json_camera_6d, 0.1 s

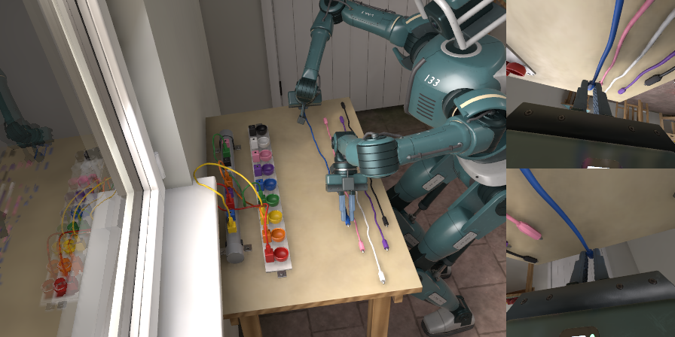R 179 -224 1908, 4 14 99, -100 8 3, 12. L 264 135 1496, 4 100 4, 100 -4 -3, 12. Base. Camera 1182, -11 -73 -67
{"right": {"position": [0.179, -0.224, 1.908], "rotation": [0.071, 0.987, -0.143, -0.997, 0.077, 0.032], "gripper": 0.012}, "left": {"position": [0.264, 0.135, 1.496], "rotation": [0.027, -0.039, 0.999, 0.999, -0.042, -0.029], "gripper": 0.012}, "base": [0.000, 0.000, 0.000]}

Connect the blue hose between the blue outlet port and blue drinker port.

{"right": {"position": [0.176, -0.240, 1.890], "rotation": [-0.033, 0.971, -0.237, -0.997, -0.016, 0.073], "gripper": 0.000}, "left": {"position": [0.259, 0.119, 1.478], "rotation": [-0.101, -0.126, 0.987, 0.993, -0.078, 0.091], "gripper": 0.000}, "base": [0.000, 0.000, 0.000]}
